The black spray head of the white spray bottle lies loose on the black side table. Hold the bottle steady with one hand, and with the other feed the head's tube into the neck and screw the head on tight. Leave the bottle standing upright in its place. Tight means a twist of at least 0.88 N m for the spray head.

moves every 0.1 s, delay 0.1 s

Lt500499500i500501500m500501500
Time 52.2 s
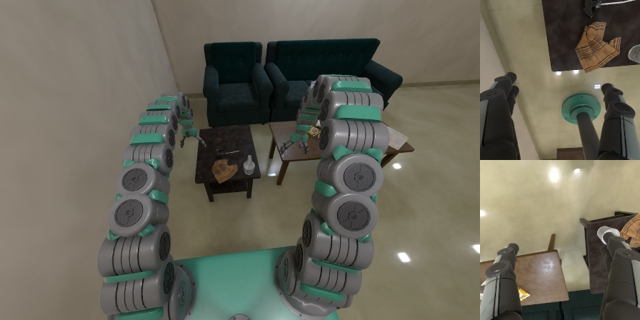C549 R580671414500600500400500503126t500425646i512574647m488574647e571557369 L424681436500600500600500497126t500575645i512426647m488426647e430584379

R497504499501499499500t500506500i500494500m500494500 L502505501501500500500t500494500i500506500m500506500
R492510500504498499500t500512500i500489500m500489500 L505511504503500500500t500488500i500512500m500512500
R486516500507497498500i500489500m500489500 L508517505504500500500t500488500i500512500m500512500
R482520501509496497500t500502501i500499501m500499501 L510521507506500500500t500490500i500511500m500511500
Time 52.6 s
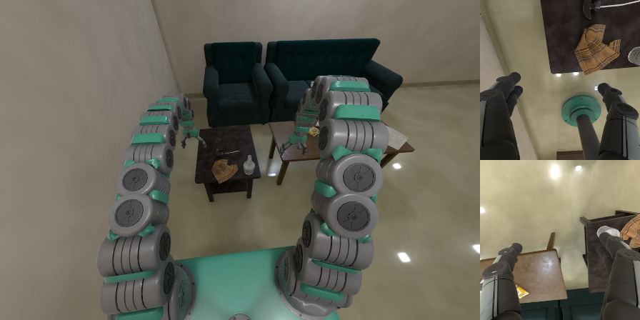C549 R578674414501600504400501501115t500433646i512566647m488566647e570558369 L425684437500600502600500497115t500567646i512435647m488435647e431585379

R479524501511495496500t500511502i500493502m500493502 L512525510508500500500t500493500i500511500m500511500
R476528500512494496500t500500499i500498499m500498499 L514528510509500500500t500495500i500511500m500511500
R474530501514492496500i500499499m500499499 L515532510510501500500t500495500i500511500m500511500
R472533501515490496500t500497498i500501498m500501498 L516534512511501501500t500494500i500511500m500511500
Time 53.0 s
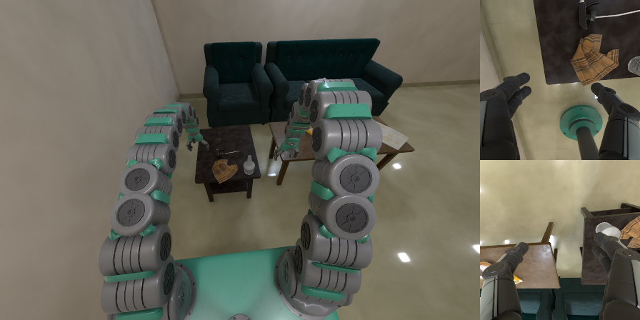C549 R569685414506598519400507494103t500440647i512560648m488560648e561562367 L430695441500599513600500497093t500558646i512448647m488448647e434590379

R472534501515489497500t500508501i500495501m500495501 L517535513512500501500t500493500i500511500m500511500
R471534501515488498500t500501500i500499500m500499500 L518537512513500500500t500492500i500511500m500511500
R471535501516486499500 L518537512514501499500t500491500i500512500m500512500
R472534501516485501500 L518535514514501499500t500491500i500511500m500511500
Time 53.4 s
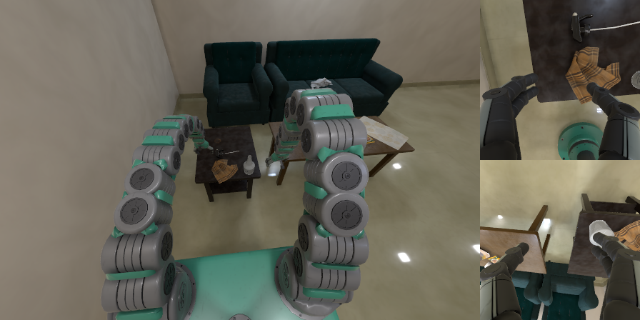C549 R557699415505592540403514480101t500441646i512559647m488559647e551573367 L437710447499596529600502496073t500550646i512460647m488460647e439599380

R473534501516485504500 L517535514515500499500t500491500i500505500m500505500
R472534501516485506500e523549506 L517536514516500499500t500491500i500504500m500504500
R473534502516485510500e535556506 L516537514517500499500t500489500
R476532502516486514500 L516536515518500499500t500497499i500504499m500504499
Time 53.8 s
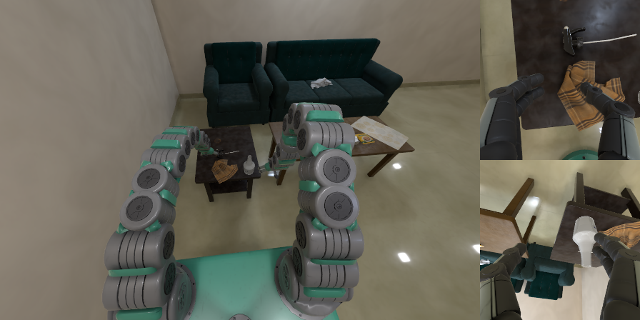C549 R545713416489581558408515463105t500438646i512560647m488560647e554591370 L444725453501588547600501496054t500539646i512468647m488468647e443612380

R478532502515487516500 L513533518518500499500t500490498i500510498m500510498
R479529505513489516500 L508531520517500499500t500497500i500501500m500501500
R480527508511491514500 L505528520514499498500t500492499i500503500m500503500
R483524510508493511500 L503522520511499498500t500500501i500495501m500495501
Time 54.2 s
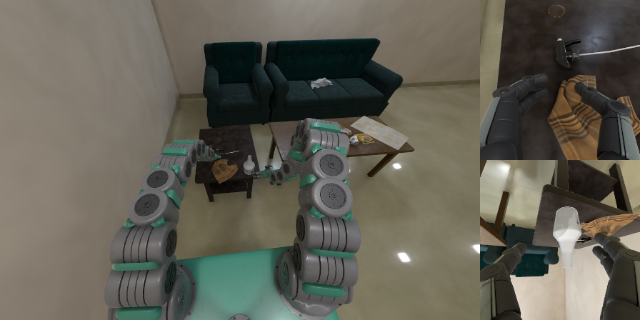C549 R535725418464564568413504450105t500438646i512560647m488560647e568615372 L448738461501575566600501497041t500531645i512473646m488473646e446631379

R487519513506496507500 L502519518508500499500
R490515513 L501515516i500497500m500497500
R493509512 L500511511
hold
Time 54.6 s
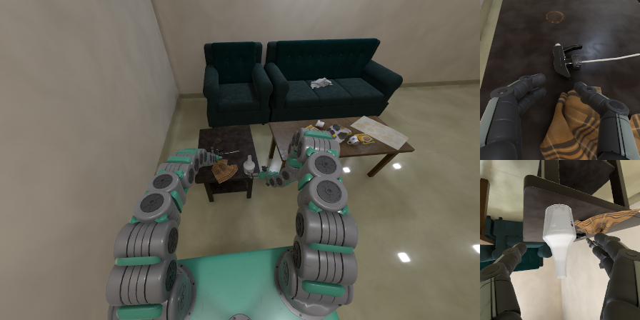C549 R529732423455556570416500446105t500438646i512560647m488560647e569629375 L449745468502570571600500497044t500531646i512470647m488470647e446646379

hold
hold
L500500501500499500500t500499499
L501501502500497498500t500494499i500505500m500505500
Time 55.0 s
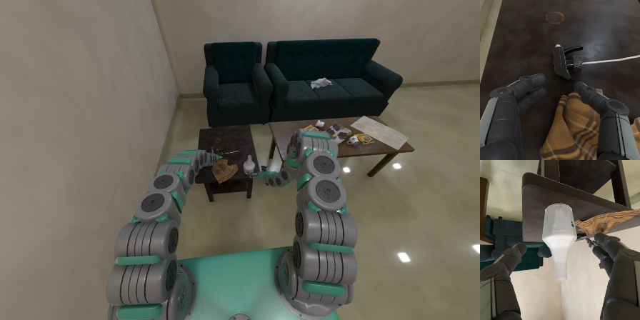C549 R528732424455556570416500446105t500438646i512560647m488560647e567630376 L449746469502570572600500497044t500531646i512470646m488470646e445648379

L502502503500495494500t500494500
L503503505501492491500
L502503507501489489500t500499500i500501500m500501500
L503504507500488488500t500493498i500506499m500506499
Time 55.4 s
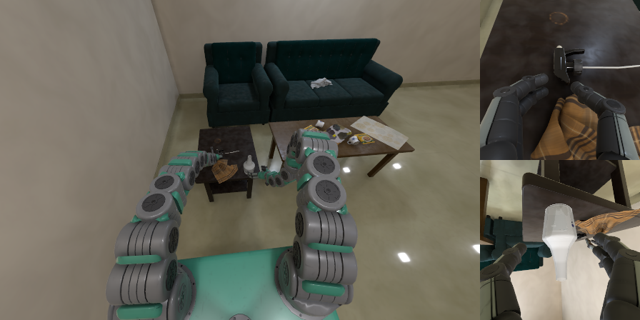C549 R529732424455556570416500446105t500438646i512560647m488560647e567630376 L450747471502569572599491506034t500525646i512474646m488474646e446650379

L502504507500488488500t500498500i500501500m500501500
R500500500 L503503506500490489500t500495498i500504499m500504499
L502502507501492491500t500503501i500499501m500499501
L502505507501494494500
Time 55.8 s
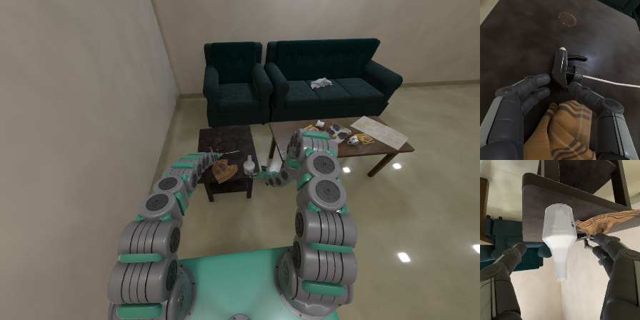C549 R529732424455556570416500446105t500438646i512560647m488560647e567630376 L450748473502569573594474522027t500521644i512477646m488477646e447654379

L502508506500497497500
L500509505
L499507506
hold
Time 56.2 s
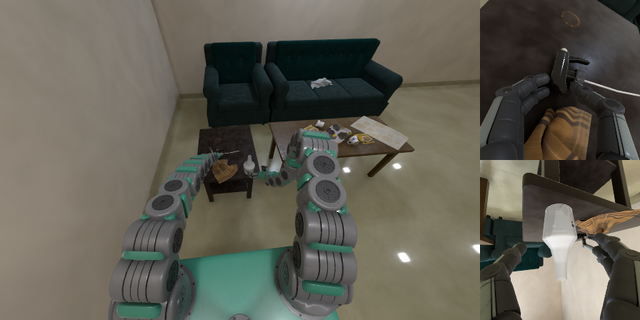C549 R529732424455556570416500446105t500438646i512560647m488560647e567630376 L451751476502568573592470525032t500525645i512476647m488476647e448660379

L500502501
hold
hold
L500501500t500497500i500504500m500504500
Lt500495500i500506500m500506500
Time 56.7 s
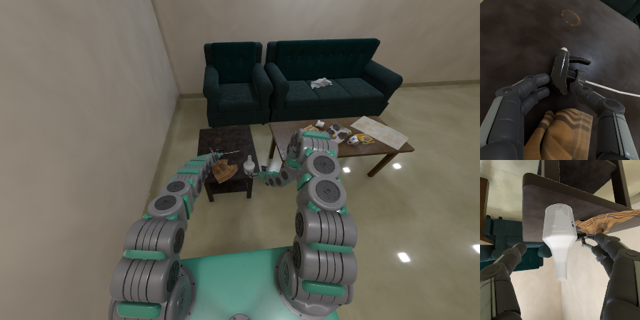C549 R529732424455556570416500446105t500438646i512560647m488560647e567630376 L451752477502568573592471525032t500525645i512476647m488476647e449662379

hold
Lt500495500i500506500m500506500
Lt500499500i500503500m500506500
Li500501500m500506500
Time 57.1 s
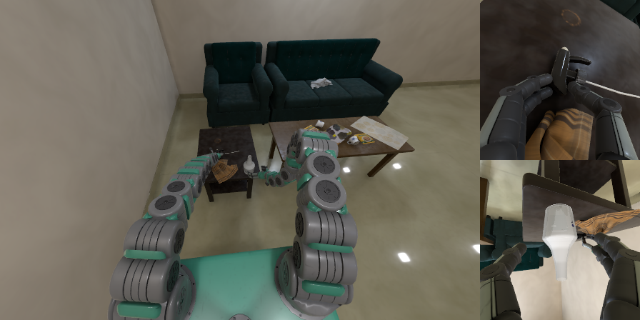C549 R529732424455556570416500446105t500438646i512560647m488560647e567630376 L451752477502568573592471525023t500520646i512480647m488482647e449663378

Lt500501500m500506500
Lm500506500
Li500501499m500506500
Lm500506500
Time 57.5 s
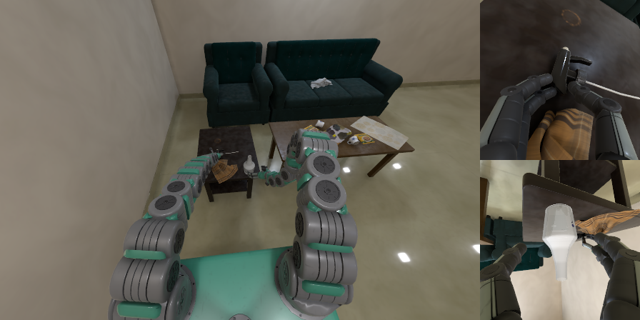C549 R529732424455556570416500446105t500438646i512560647m488560647e567630376 L451752477502568573592471525020t500521646i512481647m488488647e449663378

Lt500494498i500505498m500504498
L500499499t500488496i500509497m500507496
L499497498500499500500t500487495i500509497
L496493496i500507498m500508496
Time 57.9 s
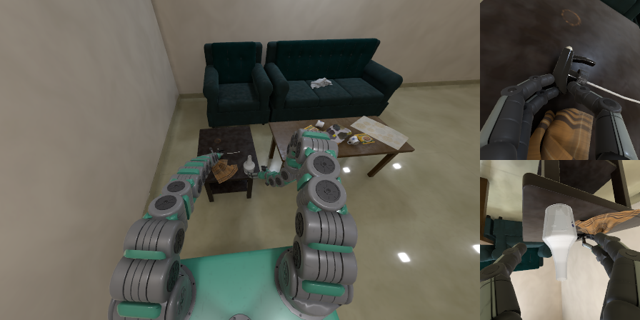C549 R529732424455556570416500446105t500438646i512560647m488560647e567630376 L451752477502568573592471525014t500519645i512485646m488491647e449662378

L492489492t500490497i500508498m500510496
L486488488500499500500m500512495
L484488486500498500500t500492497i500504498m500513494
R500500500 L483491484499497499500t500495498i500501499m500512494
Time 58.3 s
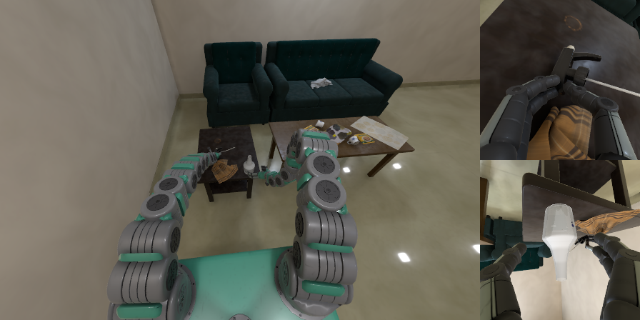C549 R529732424455556570416500446105t500438646i512560647m488560647e567630376 L447748474500568573592471527005t500513643i512493644m488491647e446654379

L483490487t500497499i500499501m500511495
L490495492500499500500t500495498i500499501m500512494
Lt500498499i500497501m500510495
Lt500495499i500500501m500512496
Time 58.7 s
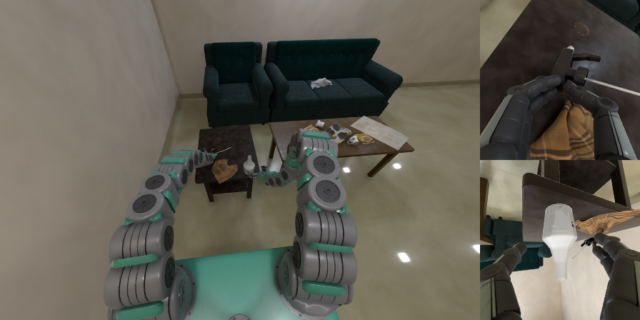C549 R529732424455556570416500446105t500438646i512560647m488560647e567630376 L441745468498568573591470530005t500514644i512493644m488491646e440647378

Lm500511496
Li500501500
hold
Lt500493497i500502499m500512495
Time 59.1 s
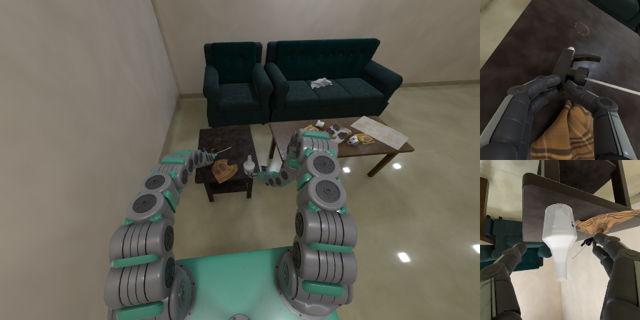C549 R529732424455556570416500446105t500438646i512560647m488560647e567630376 L441745468498568573591470530005t500515645i512493644m488492647e440647378

L501500500
hold
hold
hold
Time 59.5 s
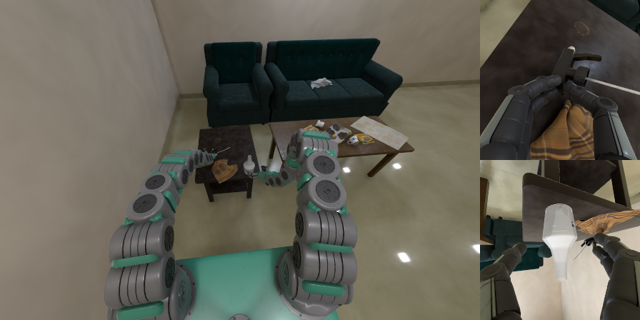C549 R529732424455556570416500446105t500438646i512560647m488560647e567630376 L441745468498568573591470530004t500514644i512494644m488492647e440647378

L491501492500500501500t500495499i500499501m500511496
L480502484499500502500
L471503478499499504500
L468502475499499504500t500493498i500501500m500512495
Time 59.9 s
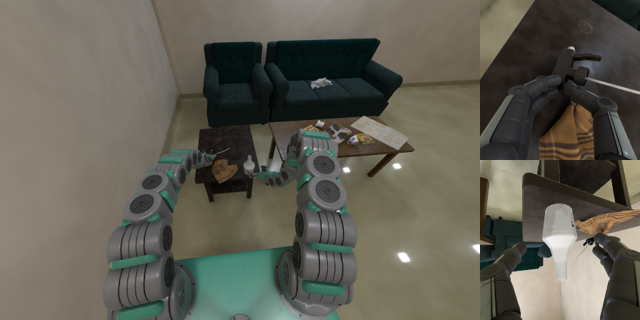C549 R529732424455556570416500446105t500438646i512560647m488560647e567630376 L438746464498569573591472530005t500515645i512494644m488492647e438646377

L472504467498500505500t500492497i500502499m500512494
L477504463498500507500t500491497i500503499m500513494
L485504459497499508500t500489496i500504499m500515493
L492503458497499509500t500488495i500504498m500516492
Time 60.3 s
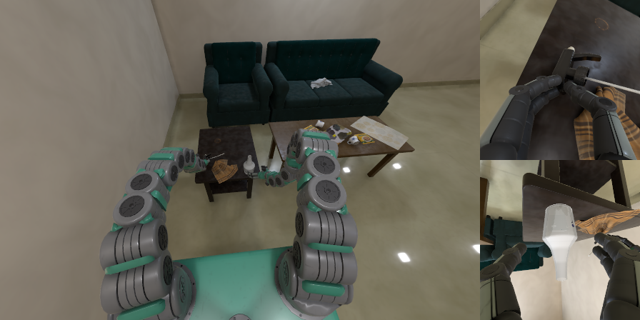C549 R529732424455556570416500446105t500438646i512560647m488560647e567630376 L426747451492570571593480531004t500514645i512495644m488492647e432641374

L499504457497499512500t500486494i500504498m500518491
L505506458496499514500t500485493i500505497m500520489
L507505466496499513500i500503498
L506505475497499511500i500503499m500522489
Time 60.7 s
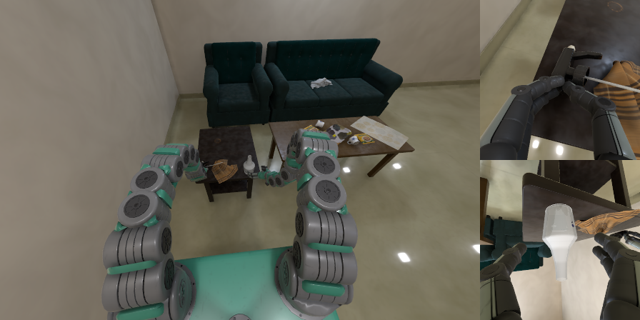C549 R529732424455556570416500446105t500438646i512560647m488560647e567630376 L425748434481571568595495532000t500512645i512499642m488492647e440638371

L504507484497498508500
L503507491498499505500
L502504497t500492497i500498502m500518491
Lt500497499i500494503m500515493
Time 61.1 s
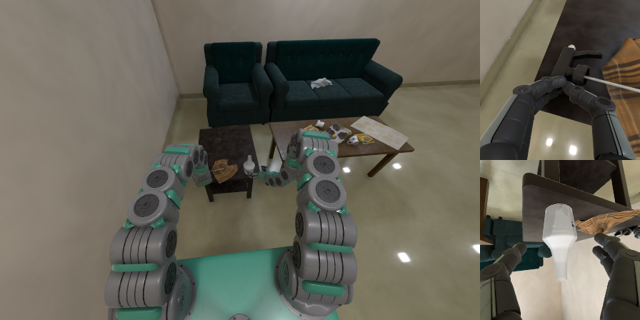C549 R529732424455556570416500446105t500438646i512560647m488560647e567630376 L426751426472570565594507533000t500512644i512501641m488492648e449639370

Lt500495499i500495503m500516493
Lt500494498i500497501
Lt500492497
Lm500514493
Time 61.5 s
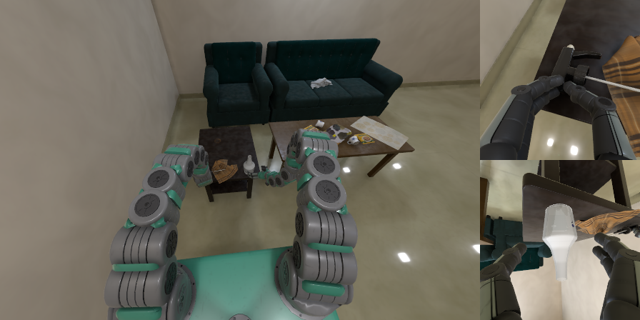C549 R529732424455556570416500446105t500438646i512560647m488560647e567630376 L427751426471570565594508533002t500514646i512497644m488493647e450640370

hold
L499500500
hold
hold
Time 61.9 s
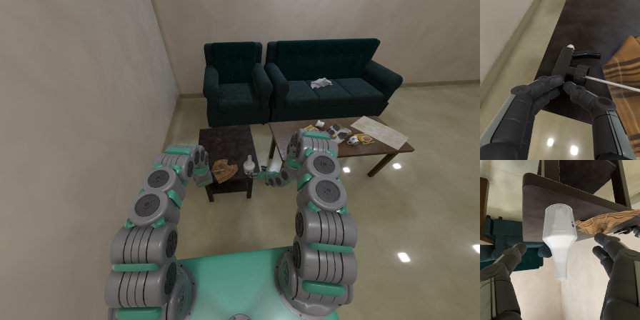C549 R529732424455556570416500446105t500438646i512560647m488560647e567630376 L427751426471570565594508533002t500514645i512497643m488493647e449640370

hold
Lt500496499m500507497
Lt500501500m500501500
Li500499500m500499500
Lt500502500i500498500m500498500
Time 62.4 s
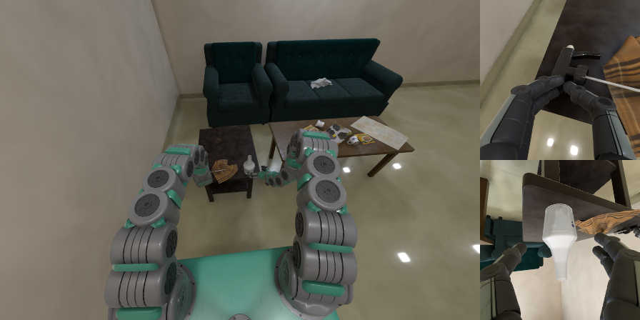C549 R529732424455556570416500446105t500438646i512560647m488560647e567630376 L426751426471570565594508533003t500515646i512497643m488493648e449640370

Li500497500m500498499
Lt500502499i500496500m500497499
Lt500508500i500488502m500488499
Lt500510500i500485503m500486500
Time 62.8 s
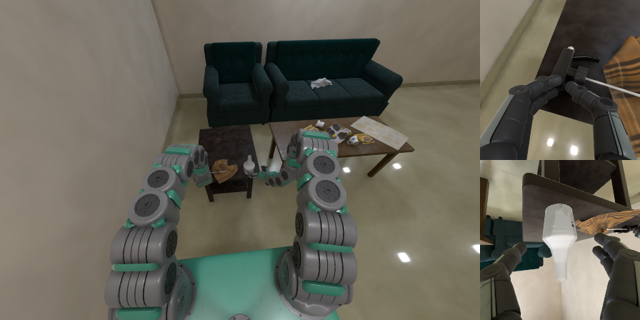C549 R529732424455556570416500446105t500438646i512560647m488560647e567630376 L426751426471570565594508533008t500517646i512494643m488490647e449640370

Lt500507500i500486502
Lm500494500
Li500495501
hold
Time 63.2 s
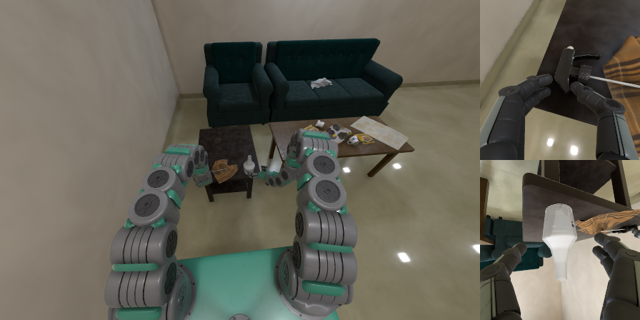C549 R529732424455556570416500446105t500438646i512560647m488560647e567630376 L426751426471570565594508533030t500525645i512480646m488477647e449640370

L500494499t500499500
L500483498
L499478501495499496500
L496480508487499489500
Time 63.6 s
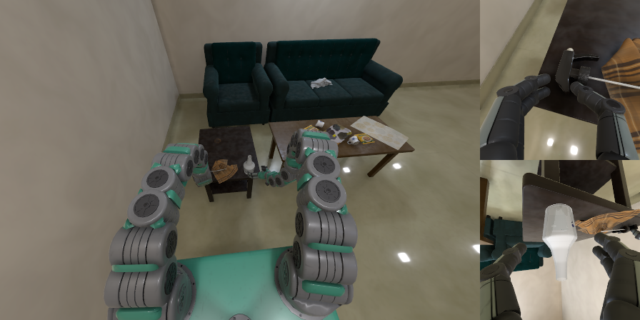C549 R529732424455556570416500446105t500438646i512560647m488560647e567630376 L426748425471570565594508533031t500525645i512477647m488477647e449637369

L494487514482500484500
L492492516482503483500
L493498515483506483500
L492500514484507484500
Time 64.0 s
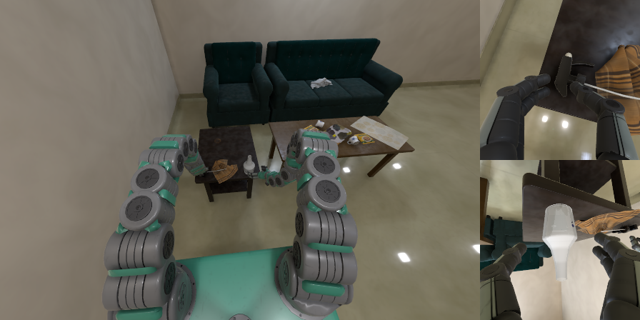C549 R529732424455556570416500446105t500438646i512560647m488560647e567630376 L425743429486586549595497532030t500524645i512477647m488477647e437623373

L493499515485510487500
L494499516487514489500
L493501514488516490500
L494502512490516492500
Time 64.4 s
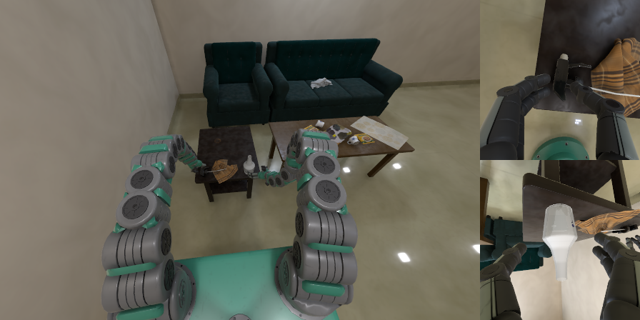C549 R529732424455556570416500446105t500438646i512560647m488560647e567630376 L422742435508595531597485521030t500524645i512477647m488477647e422624378

L495501511493515495500
L497502505495509498500
L499500502
hold
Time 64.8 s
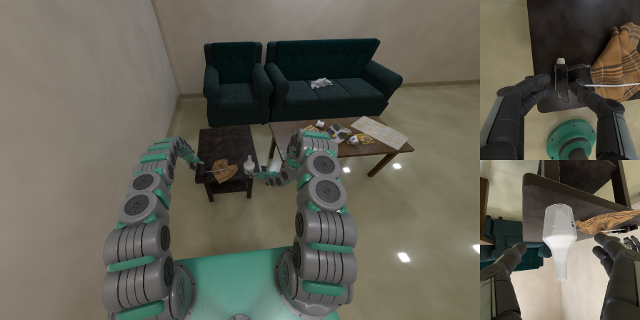C549 R529732424455556570416500446105t500438646i512560647m488560647e567630376 L421743439519597518598480504030t500524645i512477647m488477647e415633380

hold
hold
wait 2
L501500499
hold
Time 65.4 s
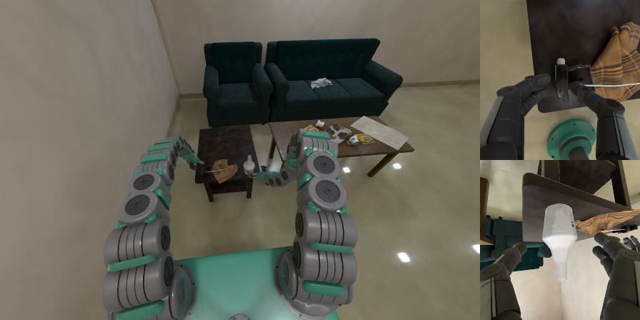C549 R529732424455556570416500446105t500438646i512560647m488560647e567630376 L421743439519597517598480504030t500524645i512477647m488477647e415633380

hold
L500501500
hold
R498504504 L501503500500499500500
R494511512 L503508502500496499500
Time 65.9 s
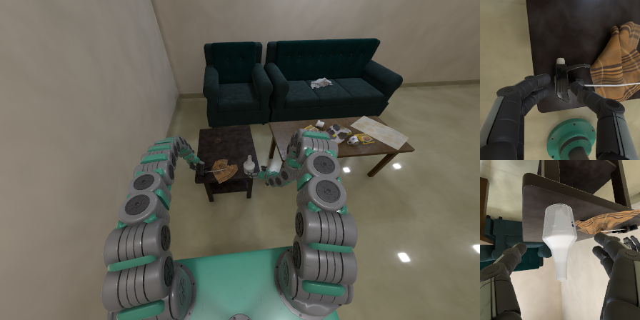C549 R529732424455556570416500446105t500438646i512560647m488560647e567630376 L421743438519597517598480504030t500524645i512477647m488477647e415633380

R488519521 L504514503500494499500
R484524530 L505518504501494500500
R481527534 L504516504501495500500
R480528533499500500500 L502512504
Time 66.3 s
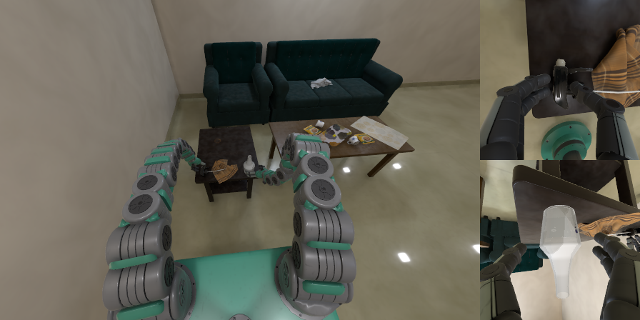C549 R524739432455556570416500446105t500438646i512560647m488560647e562637379 L422748439519596518597479511030t500524645i512477647m488477647e417638380

R481522530 L501510503
R485518523 L502510502
R490511515 L502508500
L501504500
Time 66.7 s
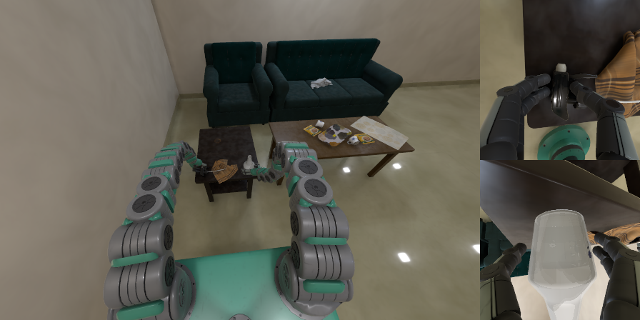C549 R517749444454556569416499445105t500438646i512560647m488560647e553648383 L423753441519596519597479513030t500524645i512477647m488477647e418644380

hold
hold
hold
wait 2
R501501500 Lm500499501
